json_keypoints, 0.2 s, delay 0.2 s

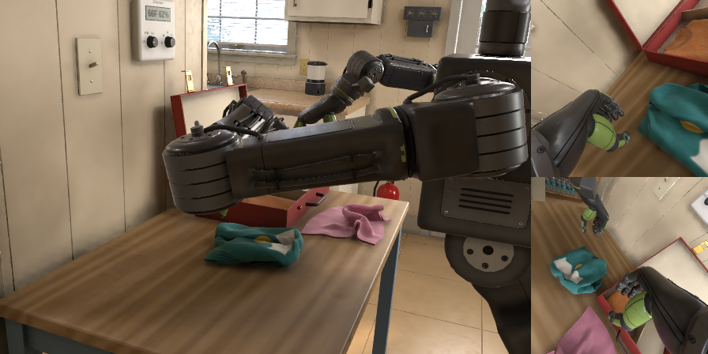R 369 -260 200, 0 0 -100, 91 42 0, 40, tips 15 20 124, 21 74 125, 4 74 125, -13 75 122, -27 76 109. L 497 -14 122, 0 1 -100, -95 31 0, 30, tips 15 -24 124, 21 -69 125, 4 -69 125, -13 -70 122, -28 -72 109. Base. Camera 56 838 461, 35 -90 -27, -93 -38 4
{"right": {"points": [369.4, -260.1, 320.2, 342.3, -272.7, 200.2, 396.4, -247.7, 200.1], "thumb": [14.8, 19.7, 124.3], "index": [20.9, 74.4, 125.5], "middle": [4.2, 74.3, 125.2], "ring": [-12.6, 74.8, 121.6], "little": [-27.4, 76.5, 109.1]}, "left": {"points": [497.2, -14.4, 241.7, 473.3, -6.1, 121.8, 520.9, -21.3, 121.7], "thumb": [14.9, -24.4, 124.2], "index": [20.7, -69.2, 125.2], "middle": [3.8, -69.5, 125.0], "ring": [-12.7, -69.7, 121.6], "little": [-27.7, -72.0, 109.3]}, "base": [0.0, 0.0, 0.000]}

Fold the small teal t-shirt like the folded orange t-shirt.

{"right": {"points": [369.4, -260.5, 320.1, 342.2, -273.1, 200.1, 396.4, -248.1, 200.1], "thumb": [14.8, 20.2, 124.3], "index": [20.8, 73.7, 125.4], "middle": [4.2, 73.7, 125.2], "ring": [-12.5, 74.3, 121.5], "little": [-27.4, 76.3, 109.0]}, "left": {"points": [492.1, -18.7, 222.4, 471.4, -15.4, 102.2, 515.6, -21.0, 102.7], "thumb": [15.0, -27.6, 123.7], "index": [20.7, -68.3, 125.2], "ring": [-12.7, -69.4, 121.7], "little": [-27.7, -71.0, 109.3]}, "base": [0.0, 0.1, 0.000]}
